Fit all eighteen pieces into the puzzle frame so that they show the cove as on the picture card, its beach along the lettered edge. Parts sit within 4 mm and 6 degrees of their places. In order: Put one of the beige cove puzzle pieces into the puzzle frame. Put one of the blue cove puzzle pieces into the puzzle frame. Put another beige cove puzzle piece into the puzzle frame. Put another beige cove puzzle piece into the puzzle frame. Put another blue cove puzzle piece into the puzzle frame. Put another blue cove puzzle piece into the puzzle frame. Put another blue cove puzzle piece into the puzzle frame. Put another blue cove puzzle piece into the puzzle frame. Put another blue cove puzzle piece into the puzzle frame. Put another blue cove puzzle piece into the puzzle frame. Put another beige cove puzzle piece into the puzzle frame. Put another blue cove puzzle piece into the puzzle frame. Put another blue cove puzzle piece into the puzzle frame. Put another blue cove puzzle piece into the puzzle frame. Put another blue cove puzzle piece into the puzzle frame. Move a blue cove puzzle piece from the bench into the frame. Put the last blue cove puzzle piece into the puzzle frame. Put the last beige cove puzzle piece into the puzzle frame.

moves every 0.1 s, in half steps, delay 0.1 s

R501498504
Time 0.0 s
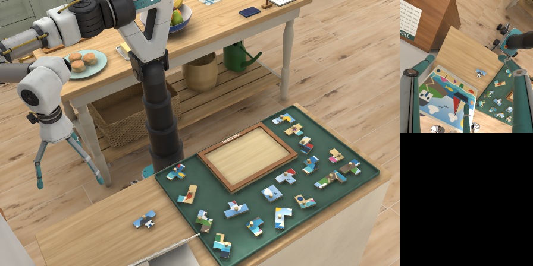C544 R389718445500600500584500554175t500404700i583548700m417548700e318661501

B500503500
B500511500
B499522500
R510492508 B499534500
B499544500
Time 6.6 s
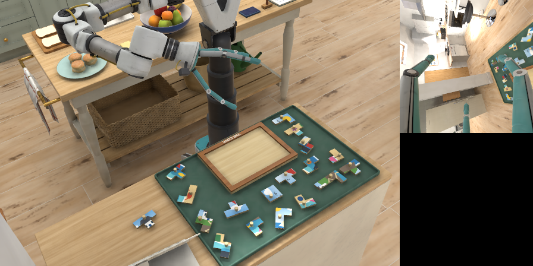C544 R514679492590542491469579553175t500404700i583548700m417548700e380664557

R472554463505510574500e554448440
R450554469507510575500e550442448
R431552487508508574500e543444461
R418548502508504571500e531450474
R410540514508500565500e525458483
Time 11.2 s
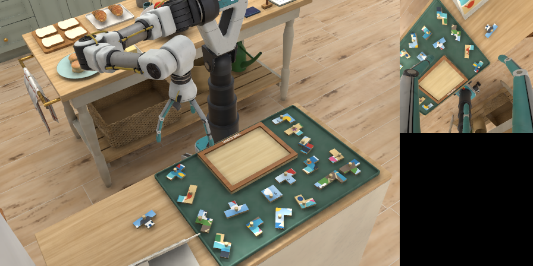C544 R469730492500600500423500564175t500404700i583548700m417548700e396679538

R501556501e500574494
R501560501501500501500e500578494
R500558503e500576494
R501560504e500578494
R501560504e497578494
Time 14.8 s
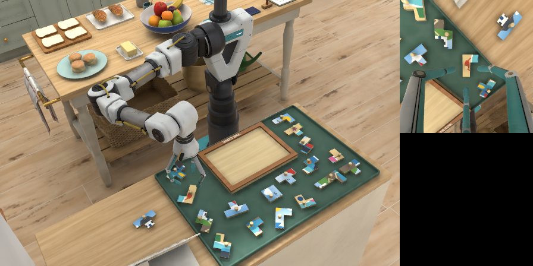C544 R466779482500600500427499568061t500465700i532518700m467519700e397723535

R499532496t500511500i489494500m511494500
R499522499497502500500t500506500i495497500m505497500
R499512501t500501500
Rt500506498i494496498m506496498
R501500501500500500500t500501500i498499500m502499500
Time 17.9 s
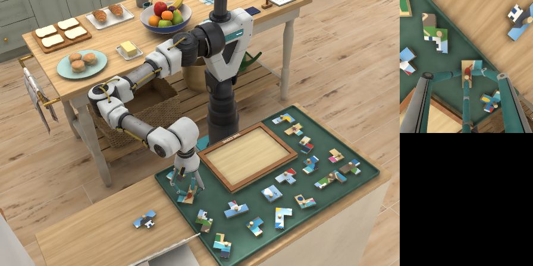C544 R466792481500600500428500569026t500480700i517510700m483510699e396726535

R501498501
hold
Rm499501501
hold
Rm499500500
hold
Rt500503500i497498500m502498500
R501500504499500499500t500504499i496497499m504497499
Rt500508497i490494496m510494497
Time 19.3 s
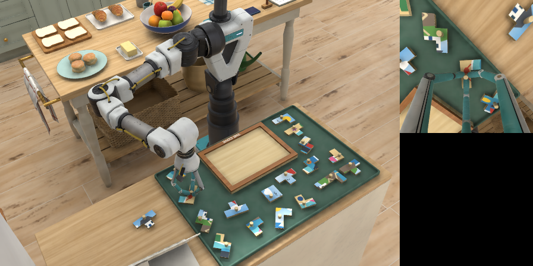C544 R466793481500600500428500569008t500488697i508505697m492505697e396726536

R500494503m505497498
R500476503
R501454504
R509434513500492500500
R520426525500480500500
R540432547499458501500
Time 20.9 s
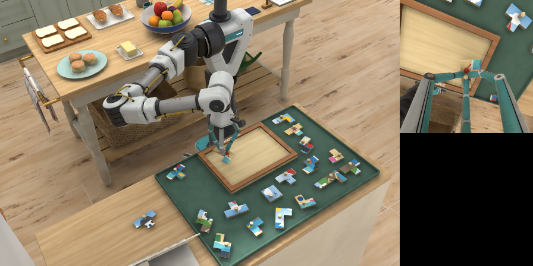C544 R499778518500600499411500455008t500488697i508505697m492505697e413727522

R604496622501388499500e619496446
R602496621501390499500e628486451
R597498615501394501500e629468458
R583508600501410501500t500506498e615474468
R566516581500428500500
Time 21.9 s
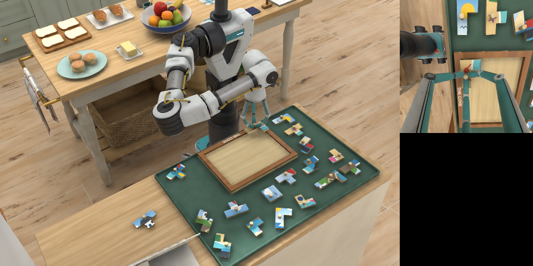C544 R528784553500600500502500400008t500488698i508505697m492504697e454726508

hold
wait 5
R501498501
hold
hold
R500498503
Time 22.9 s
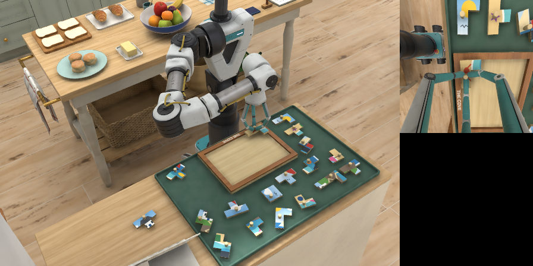C544 R528787553500600500502500400008t500488698i508505697m492504697e454728508

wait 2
R499500501
R497502500500506500500
R496506498
R497508500500506500500
R500510503
R501508504
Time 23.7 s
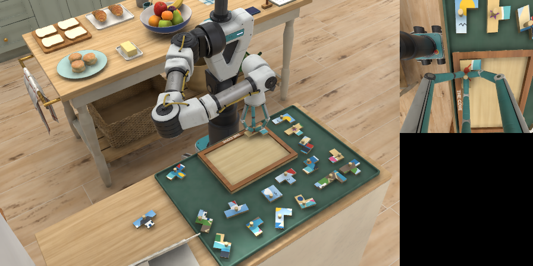C544 R527788553500600500500500400008t500488698i508505697m492504697e453728508

R503508506
R501508504
Rt500503499i497498499m503498499
Rt500499500i500500501m500500501
R501496504i501500500m499500500
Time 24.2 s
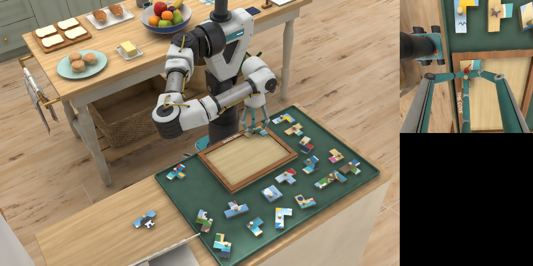C544 R528790553500600500499500400008t500488698i508505697m492504697e453729508

R501494504t500498500i501501500m499501500
R501492504t500498500i502501499m498501499
Rt500497500i502501500m497502500
Ri504502501m496503501
Rt500497501i505503501m495503501
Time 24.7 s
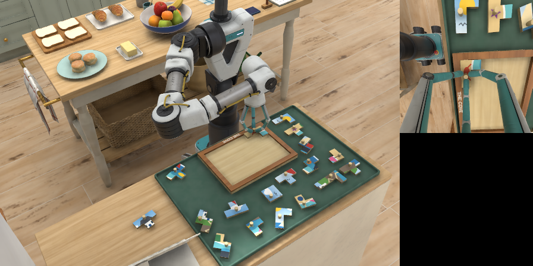C544 R528789553500600500499500400015t500484698i511506697m488506698e453729508

Rt500497501i505503501m496502501
Ri503502501m497502501
R501496501
R501486501
R501472501
R510462493
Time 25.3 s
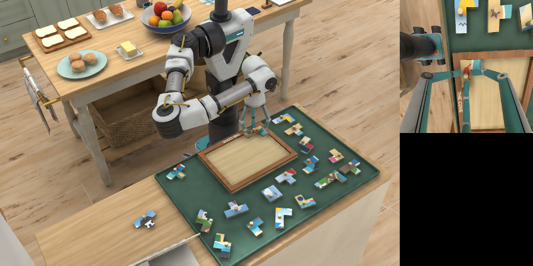C544 R528788553500600500499500400026t500481699i517510699m484510699e453728508

R522458483
R548462461
R574470438500498500500
R597480417e551486497
R612488400
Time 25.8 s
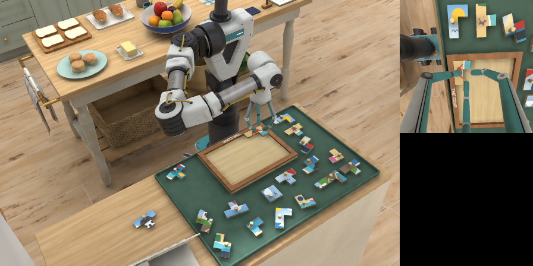C544 R534781548500600500499500400026t500481699i517510699m483510699e457726507

R621494392497498500500
R625498388497496500500
R624504389
R618512392
R602524407497498497500
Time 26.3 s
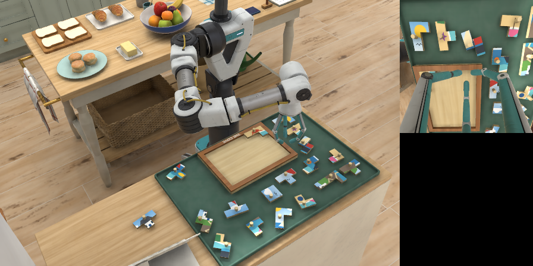C544 R558780526499600501501501400026t500481699i517510699m484510699e473724508

R581532426
R554532453
R531526474
R513516491
hold
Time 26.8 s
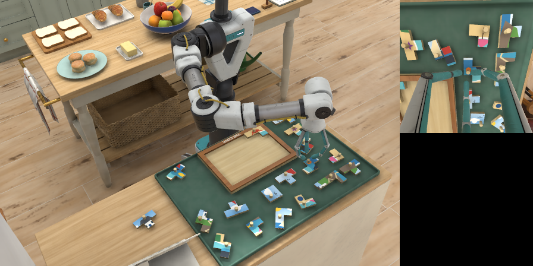C544 R573786512500600500502500400026t500481699i517510699m484510699e485725510

hold
hold
hold
R503508503t500501500i499499500m501499500
R503518503t500503500i495497499m505497499
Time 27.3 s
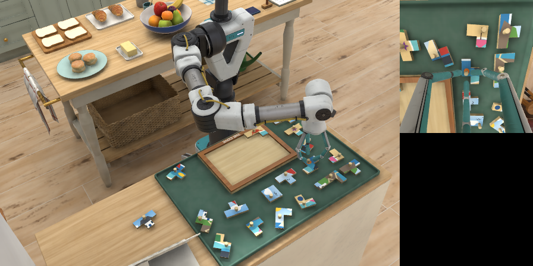C544 R574787511500600500502500400026t500481699i517510699m484510699e485725510

R501526504t500501500i499499500m501499500
R500526503t500501500i498499500m502499500
R500520503t500505499i493496498m507496498
R500512503t500504501i497498501m503498501
Rt500503501i498499501m502499501
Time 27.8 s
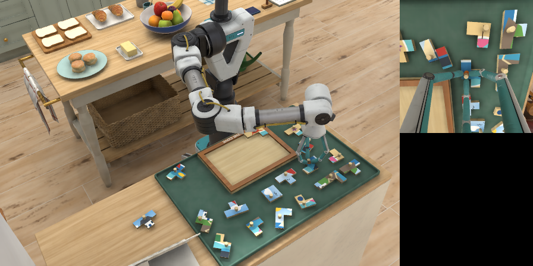C544 R574792511500600500502500400012t500486698i510506698m490506698e485728510

Rt500503500i498499501m502499501
Rt500505500i496498500m504498500
Ri496498500m504498500
Rt500502499i496498499m504498499
R501502501t500507496i490494495m510494495
Rt500512494i484490492m516490492
R500498503t500514495i484491492m516491492
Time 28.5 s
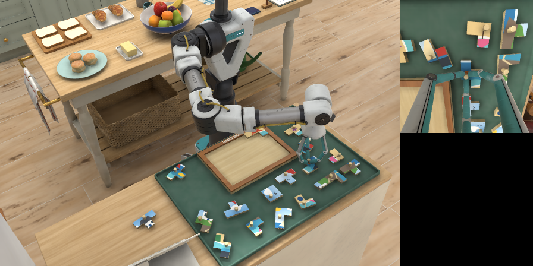C544 R574792512500600500502500400008t500488699i509505699m492505699e485728510

R500480503i484491493m515491493
R498458504t500513496
R494438511500508500500t500512496
R484430520500522500500
R467438538500546500500
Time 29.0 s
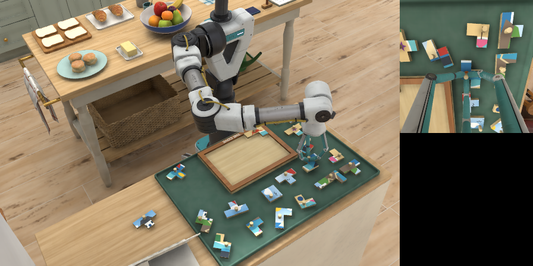C544 R574788512500600500501500400006t500489699i508505699m492505699e485726510

R449452554500568500500
R432472573501592501500
R418484583501608501500
R412494591501618501500
R409498594500622500500e432504494
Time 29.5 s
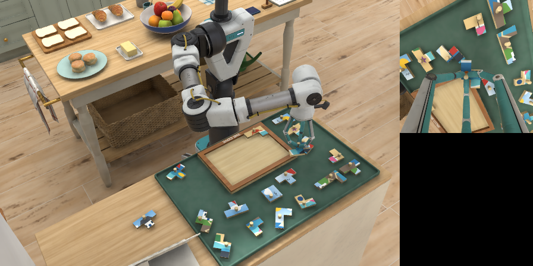C544 R563779522501600499455500411006t500489698i508505699m492505699e477723508

R411498592500622500500
R414498590501618501500
R426506579503602500500
R441514562501582501500
R461526544501554501500
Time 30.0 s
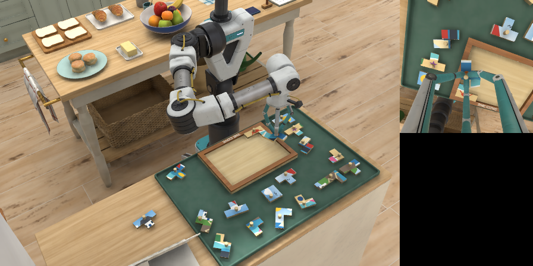C544 R546779539501600499404500471006t500489698i508505699m492505699e465724507

R478532526501532501500
R491532514
R497528506
hold
hold
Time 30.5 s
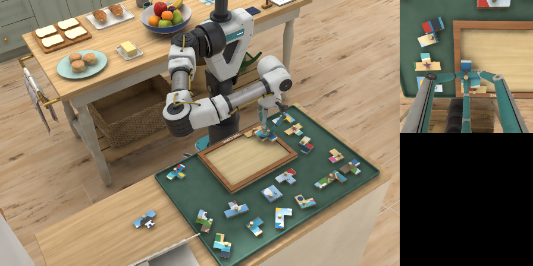C544 R540785545500600500400500496006t500489698i508505699m492505699e462727507

hold
Ri485490493m515490493
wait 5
R500500503
R498502504
R498504504500498500500
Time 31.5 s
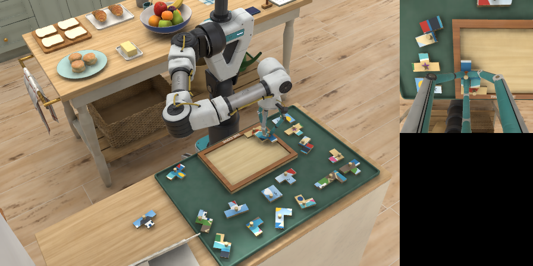C544 R540786545500600500400500496006t500489699i508504699m492504699e462728507

R498508504
R500510506
R502508509
R502508511
R504506510
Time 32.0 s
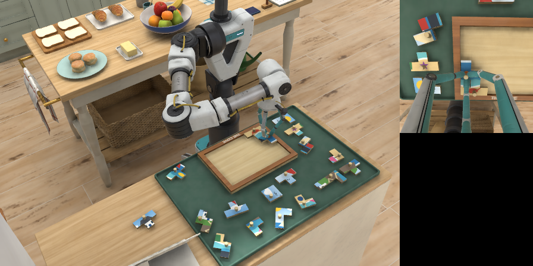C544 R540788545500600500400500495006t500489699i508504699m492504699e461729507

R501506507t500508498i490493496m510493496
Rt500502499i498498499m502498499
R501498504t500499500i501500500m499500500
R501494504t500499500i501501500m499501500
R500492503t500498500i501501500m498501500
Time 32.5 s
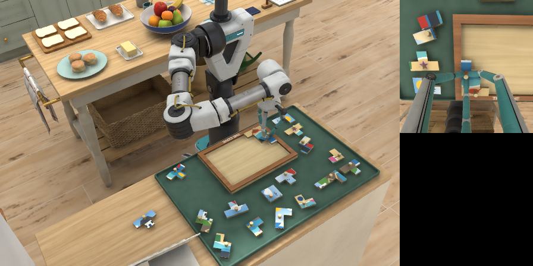C544 R540789546500600500400500495010t500487699i510505699m491505699e462730507

Rt500498500i501501500m498501500
Rt500494500i506504500m493504500
Ri506504500
Ri505503500
hold
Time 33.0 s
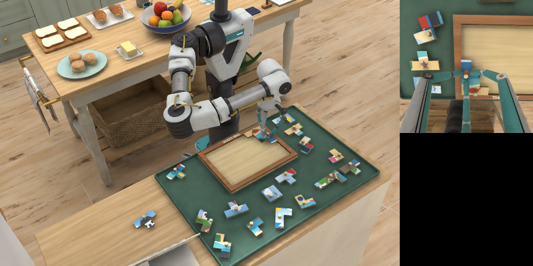C544 R540789546500600500400500495024t500481699i516509699m484509699e462729507

Rm499501500
R503488503
R501474501t500499500
R497458494
R492450483
R481452455
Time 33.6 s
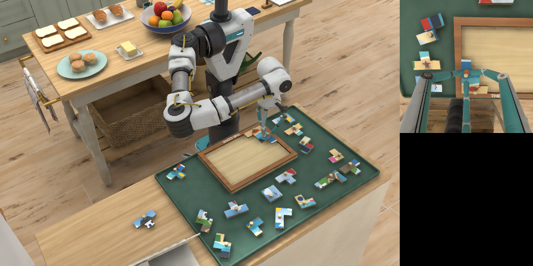C544 R540786546500600500400500495027t500480699i517510699m483510699e462728507

R469462425
R458474395
R448486372e405490514
R441492359
R437496351
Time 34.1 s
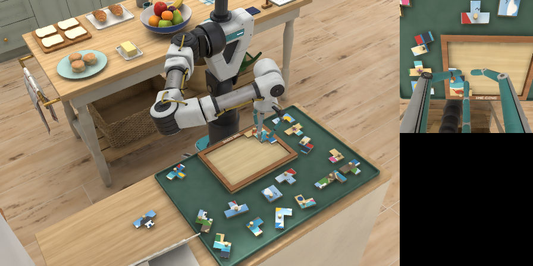C544 R534779530500600500400500495027t500480699i517510699m483510699e450725508

R437496349499502501500
R437498349
R437498349
R437498349
R437496349
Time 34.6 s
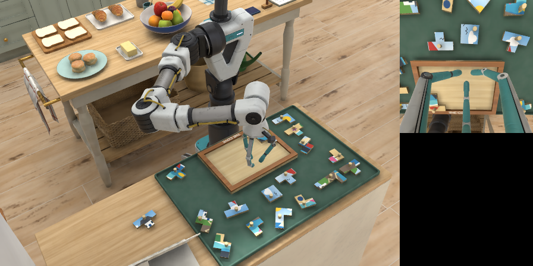C544 R522779499500600501400500495027t500480699i517510699m483510699e436724511

R437496349
R437496349
R439496350
R439496350497502500500
R439496350
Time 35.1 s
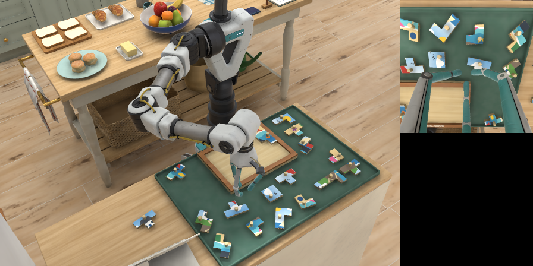C544 R510779468500600501400500496027t500480699i517510699m483510699e435723512

R440502351
R441512356
R449524373
R457536396
R471538429
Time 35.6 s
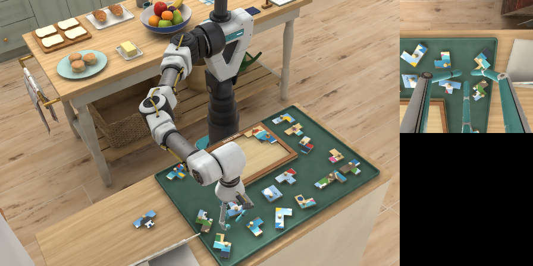C544 R498780438500600501400501496027t500480699i517510699m483510699e446721509

R482534457
R494524481
R497512494
hold
hold
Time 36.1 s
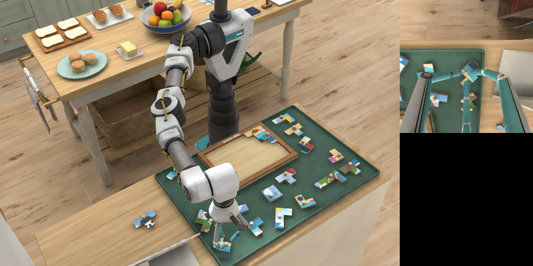C544 R494787427500600500400500496027t500480699i517510699m483510699e454722508

hold
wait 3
R501494507
hold
hold
R501496504
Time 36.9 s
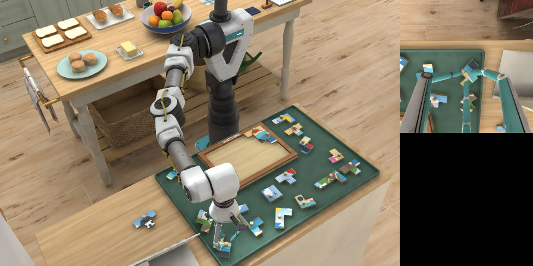C544 R494787427500600500400500496027t500480699i517510699m483510699e453722508

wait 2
R501508504t500499500m499500500
R503518503t500503500i495497499m505497499
R503524503t500501500i499499500m501499500
R501524504t500504501i497498501m503498501
R501518504t500504501i498499501m502499501
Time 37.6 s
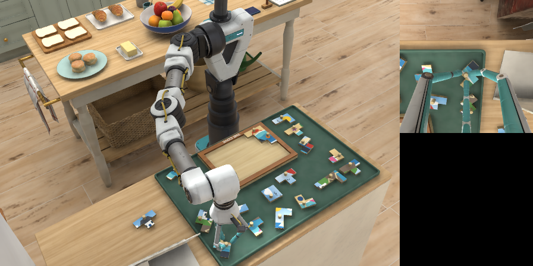C544 R494789427500600500400500496021t500482699i514508699m486508699e453723508

R500512506t500504500i496498500m503498500
Rt500506500i495497500m505497500
Rt500506500i495497500
Rt500501500i496497500m504498500
Rt500502499i497499499m502499499
